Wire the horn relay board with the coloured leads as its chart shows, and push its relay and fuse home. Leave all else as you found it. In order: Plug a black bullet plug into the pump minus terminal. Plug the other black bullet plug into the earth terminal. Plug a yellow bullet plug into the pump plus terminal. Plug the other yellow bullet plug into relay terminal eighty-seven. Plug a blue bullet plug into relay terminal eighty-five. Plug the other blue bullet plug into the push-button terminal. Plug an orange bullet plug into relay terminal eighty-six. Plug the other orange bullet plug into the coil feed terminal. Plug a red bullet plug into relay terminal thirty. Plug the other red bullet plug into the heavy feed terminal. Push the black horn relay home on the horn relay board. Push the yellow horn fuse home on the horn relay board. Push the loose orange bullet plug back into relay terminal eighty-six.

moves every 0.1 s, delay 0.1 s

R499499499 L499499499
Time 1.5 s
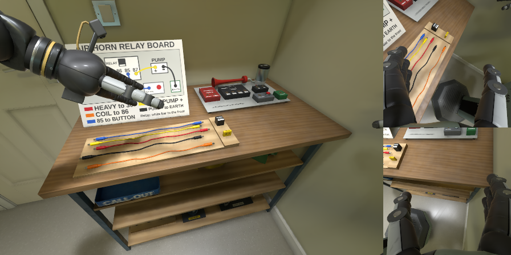C539 R622556327462564566590509544126t500425645i523574647m500574647r477574647e620516202 L471543330574560529554471421126t500576645i523426647m500426647r477426647e366538271

Li500498499r500498499
Li500490495r500490495
Li500486493r500486493
Li500480489r500480489
Li500484491r500484491
Li500487491r500487491
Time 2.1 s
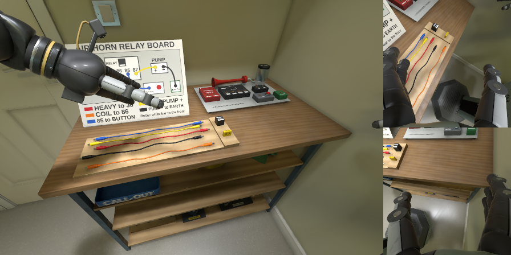C539 R622556327462564566590509544126t500425645i523574647m500574647r477574647e620516203 L471543330574560529554471421126t500576645i523413640m500426647r477413640e366538271

Li500491492r500491492
hold
hold
Ri500503499r500503499
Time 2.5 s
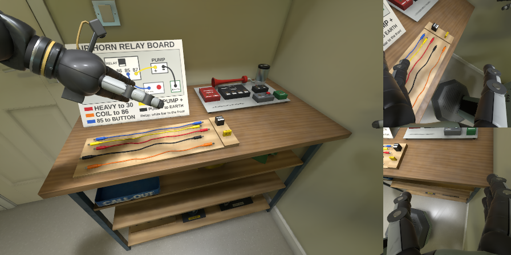C539 R622556327462564566590509544126t500425645i523574647m500574647r477574647e620516203 L471543330574560529554471421126t500576645i523399631m500426647r477399631e366538271

Ri500511495r500511495 Li500499500r500499500
Ri500517491r500517491
Ri500519489r500519489
Ri500514491r500514491
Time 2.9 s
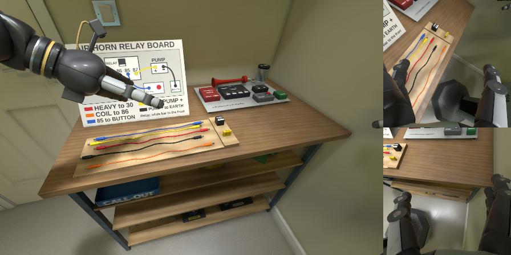C539 R622556327462564566590509544126t500425645i523579644m500574647r477579644e620516203 L471543330574560529554471421126t500576645i523397628m500426647r477397628e366538271

Ri500512491r500512491
Ri500509493r500509493
hold
Ri500504497r500504497
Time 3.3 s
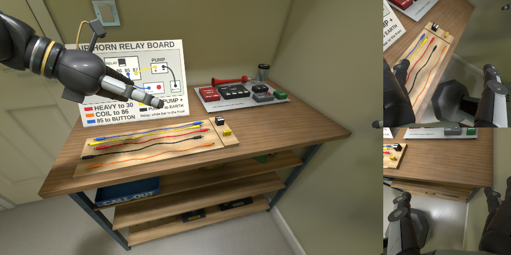C539 R622556327462564566590509544126t500424645i523599632m500574647r477599632e620516203 L471543330574560529554471421126t500576645i523397629m500426647r477397629e366538271

R500498499
R500496499e500497500 L500496499e500497500
R499492499e500493500 L500492499e500493500
R499489498e500489500 L499489498e500490500
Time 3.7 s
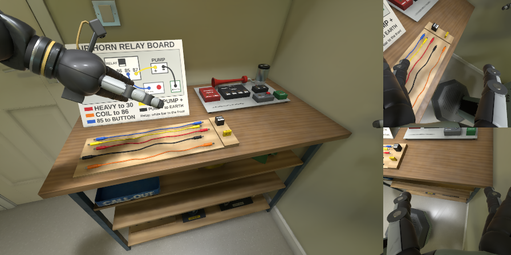C539 R622555327462564566590509544126t500424645i523603629m500574647r477603629e620516203 L471543330574560529554471421126t500576645i523397629m500426647r477397629e366538271

R499486498e501486500 L499487498e500487500
R500483499e501484500 L499484499e500484500
R500480499e500481501 L500480499e500481500
R499478499e500480501 L500478499e501480501
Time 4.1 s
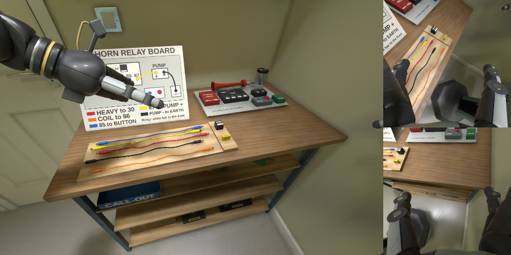C539 R622556327462564566590509544126t500424645i523603629m500574647r477603629e620516202 L471543330574560529554471421126t500576645i523397629m500426647r477397629e366538271

R499475499e500479501 L499475499e501478501
R499475499e500479501 L499475498e501478501
R500478499e500479500 L499478498e500480500
R500478499e500479500 L499479499e500480500
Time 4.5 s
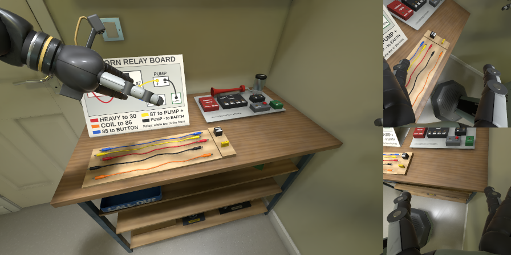C539 R622554327462564566590509544126t500424645i523603629m500574647r477603629e620516203 L471541330574560529554471421126t500576645i523397629m500426647r477397629e366537271

R499479499e500480500 L499480499e500480500
R499479498e500480500 L500479498e500480500
R499480498e500480500 L500480498e500481500
R499480499e500481500 L500480499e500481500
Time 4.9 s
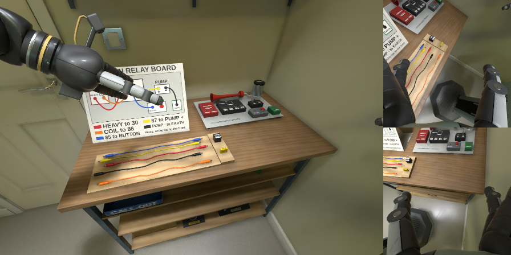C539 R622554327462564566590509544126t500424645i523603629m500574647r477603629e620515203 L471541330574560529554471421126t500576645i523397629m500426647r477397629e366537271

R499482499e501482501 L499482499e500483500
R500480499e501481500 L499481499e500482500
R499479499e501480500 L499480499e500481500
R499480498e500480500 L499480498e500480500
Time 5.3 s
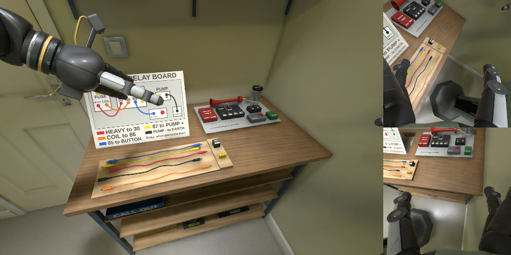C539 R622554327462564566590509544126t500424645i523603629m500574647r477603629e620514203 L471542330574560529554471421126t500576645i523397629m500426647r477397629e366536272

R499478498e500480500 L499478498e500480500
R500480499e501481501 L499481499e500481500
R500478499e501479501 L500479499e500480500
R499479499e500479500 L500479499e500480500
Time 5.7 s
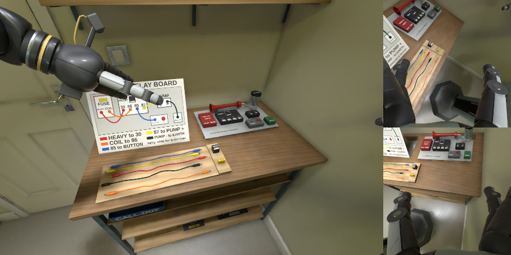C539 R622554327462564566590509544126t500424645i523603629m500574647r477603629e620516203 L471541330574560529554471421126t500576645i523397629m500426647r477397629e366537272

R499479499e500480500 L499479498e500480500
R499480498e500481500 L499480498e500481500
R499479498e500481500 L499480498e500481500
R499480499e500481501 L499480499e500481501
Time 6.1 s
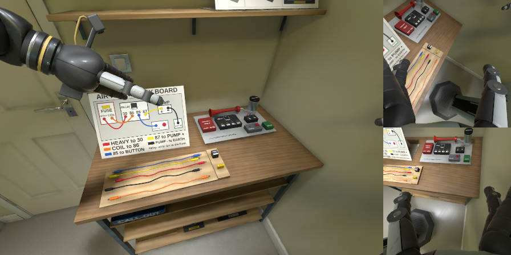C539 R622554327462564566590509544126t500424645i523603629m500574647r477603629e620515202 L471541330574560529554471421126t500576645i523397629m500426647r477397629e366537271

R499481499e501481501 L499482499e500482500
R500479499e501480501 L500480499e500481500
R500479498e500480500 L500479498e500480500
R499480498e500480500 L499479498e500480500
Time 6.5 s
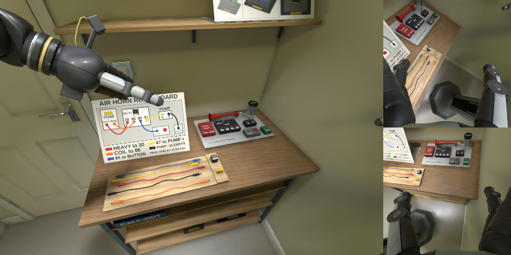C539 R622554327462564566590509544126t500424645i523603629m500574647r477603629e620516202 L471542330574560529554471421126t500576645i523397629m500426647r477397629e366537271

R499481498e501481500 L499481498e500481500
R499479499e501480501 L499480499e500481500
R499478499e500479501 L499478499e500480500
R499479499e500480501 L499479499e500481500
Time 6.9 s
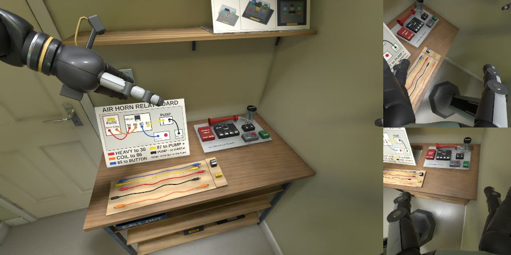C539 R622554327462564566590509544126t500424645i523603629m500574647r477603629e620516202 L471542330574560529554471421126t500576645i523397629m500426647r477397629e366537271

R499481499e501482500 L499482498e500482500
R499479498e501481500 L499480498e500481500
R499479498e500479500 L499479498e500480500
R500478498e500479501 L500478498e500479500
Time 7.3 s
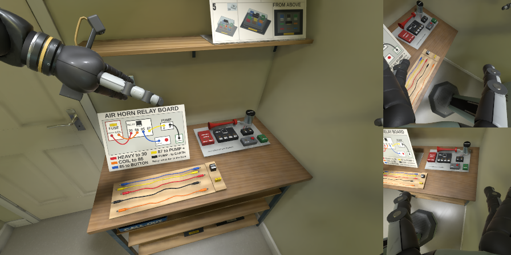C539 R622554327462564566590509544126t500424645i523603629m500574647r477603629e620515202 L471542330574561529554471421126t500576645i523397629m500426647r477397629e366536271

R500479499e500480501 L499479499e500480500
R499480499e501481501 L499481499e500482501
R499480498e501480500 L499481498e500481501
R499477498e500478500 L500477498e500478500
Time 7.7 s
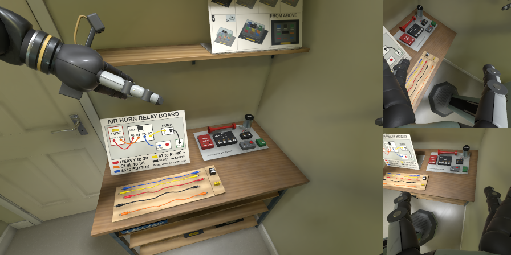C539 R622554327462564566590509544126t500424645i523603629m500574647r477603629e620514203 L471541330574560529554471421126t500576645i523397629m500426647r477397629e366536271

R499478498e500479501 L499477498e500478500
R499480499e501480501 L499480498e500481500
R499483499e501481501 L499484499e499483500
R499487499e501484500 L499487499e499485499
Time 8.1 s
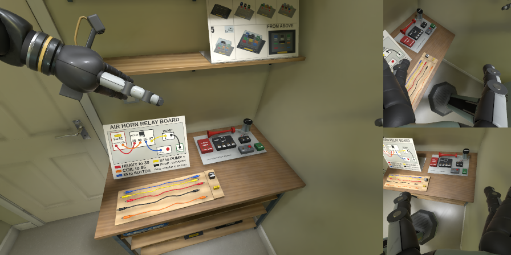C539 R622554327462564566590509544126t500424645i523603629m500574647r477603629e620516202 L471542330574560529554471421126t500576645i523397629m500426647r477397629e366537271

R499490499e501489500 L499490499e499489499
R499493498e501494500 L499493498
hold
hold
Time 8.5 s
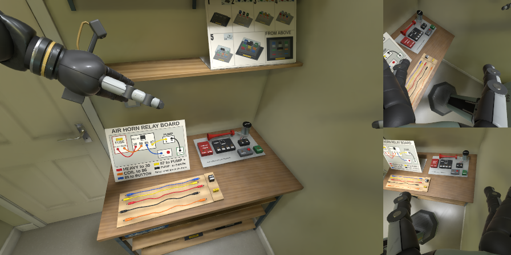C539 R622556327462564566590509544126t500424645i523603629m500574647r477603629e620516202 L471544330574561529554471421126t500576645i523397629m500426647r477397629e365538271

hold
hold
hold
R499500500
R499502502499501502500
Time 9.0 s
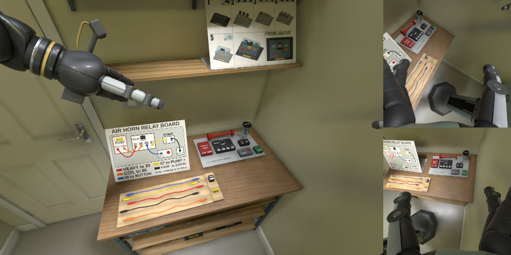C539 R622556327462564566590509544126t500424645i523603629m500574647r477603629e620516202 L471543330574560529554471421126t500576645i523397629m500426647r477397629e365538271

R497505504498502504500
R496509506497503505500e505501508
R495512509497504506500e506502510
R493516511496505508500e509504512
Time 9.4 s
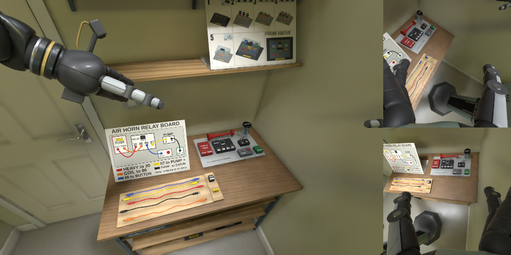C539 R621559330460564565590516540126t500424645i523603629m500574647r477603629e622517205 L471543330574560529554471421126t500576645i523397629m500426647r477397629e365538271

R492519513495506510500e511506515
R490522515494507511500e511506518
R488525516492508512500e512508520
R485528517491508514500e514510522
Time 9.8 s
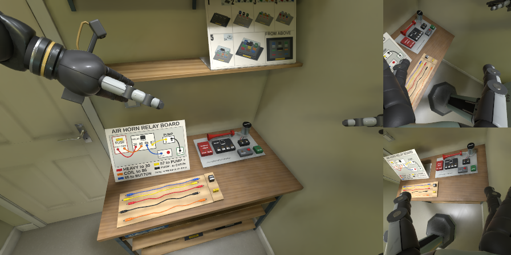C539 R617569337456563564590533529126t500424645i523603629m500574647r477603629e626519211 L471543330574560529554471421126t500576645i523397629m500426647r477397629e365538271

R483532518491509515500e514511524 L499499499
R480535519489510516500e514512525
R477538518488511517500e513515528
R474540517487512518500e512516530
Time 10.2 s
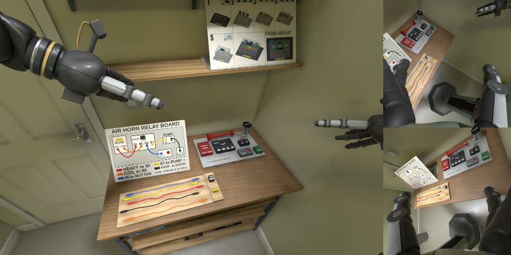C539 R609584345450562560582557509126t500424645i523603629m500574647r477603629e632524221 L471543330574561529554471421126t500576645i523397629m500426647r477397629e365538271

R469542515485513518500e512519531
R465546514483514519500e511522534
R461548511482514520500e509523536
R458550508480515521500
